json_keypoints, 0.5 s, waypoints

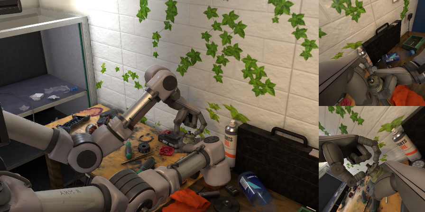R 621 177 853, -46 87 -15, 88 44 -15, 3, tips 28 65 99, 26 105 125, 5 60 123, -11 54 122, -40 102 103. L 654 143 894, -16 -23 -96, -99 5 15, 20, tips 15 -22 108, 23 -70 110, 5 -45 63, -12 -43 55, -28 -40 51. Base. Camera 97 -654 1462, 44 79 -43, 86 -50 -3
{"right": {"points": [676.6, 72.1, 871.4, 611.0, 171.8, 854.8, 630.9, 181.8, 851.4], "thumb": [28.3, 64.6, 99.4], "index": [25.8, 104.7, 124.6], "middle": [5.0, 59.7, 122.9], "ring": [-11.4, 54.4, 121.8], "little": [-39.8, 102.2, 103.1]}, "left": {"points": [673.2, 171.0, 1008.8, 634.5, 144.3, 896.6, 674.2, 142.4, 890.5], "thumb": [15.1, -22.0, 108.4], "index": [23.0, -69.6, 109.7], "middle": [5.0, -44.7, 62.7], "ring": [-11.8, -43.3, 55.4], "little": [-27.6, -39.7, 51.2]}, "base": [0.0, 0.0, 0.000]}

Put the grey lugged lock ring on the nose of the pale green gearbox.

{"right": {"points": [677.0, 72.4, 872.3, 612.4, 172.5, 855.0, 630.1, 181.4, 852.0], "thumb": [28.6, 83.8, 73.7], "index": [25.9, 104.4, 124.4], "middle": [5.0, 52.2, 119.9], "ring": [-11.4, 54.3, 121.8], "little": [-39.7, 101.7, 103.7]}, "left": {"points": [672.5, 172.5, 1006.2, 642.0, 144.1, 892.9, 667.4, 143.9, 889.1], "thumb": [16.2, -27.1, 107.0], "index": [22.9, -63.9, 107.6], "middle": [5.0, -44.7, 62.6], "ring": [-11.7, -43.4, 55.3], "little": [-27.4, -39.7, 51.2]}}
